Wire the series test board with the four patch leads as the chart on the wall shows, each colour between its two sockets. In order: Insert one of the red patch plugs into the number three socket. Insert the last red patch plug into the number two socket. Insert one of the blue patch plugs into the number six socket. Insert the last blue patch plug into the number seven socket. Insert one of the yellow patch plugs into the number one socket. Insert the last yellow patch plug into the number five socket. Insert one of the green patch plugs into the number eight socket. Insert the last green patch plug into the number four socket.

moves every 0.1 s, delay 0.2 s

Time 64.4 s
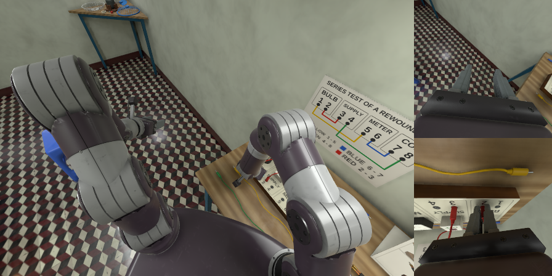C553 R561680348539582542427499569010e542566307 L449632377524560576595500470050e452538302

R495485493
R489470488500500501503
R489456488502502501500
R492446492505504501507
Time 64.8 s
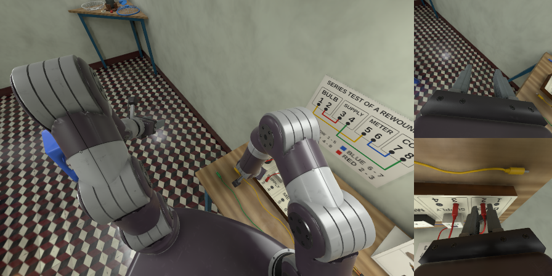C553 R559676345538583541427499569020e541563304 L448632376524560576595500470050e452538301

R500443501507506503500
R508445511509508505505
R517453522513511508500
R524463532516513511500
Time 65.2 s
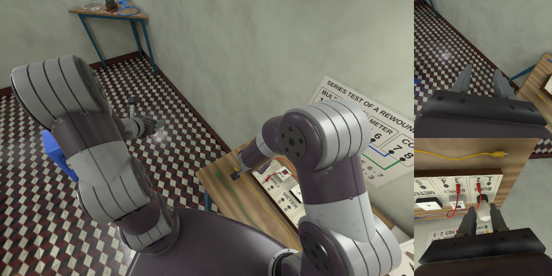C553 R556656344538581545431492572033e543546290 L449632377524560576595500470050e452538301

R527473537516514513500
R528483537515514515503
R528489538515514517500
R528493538515513518500
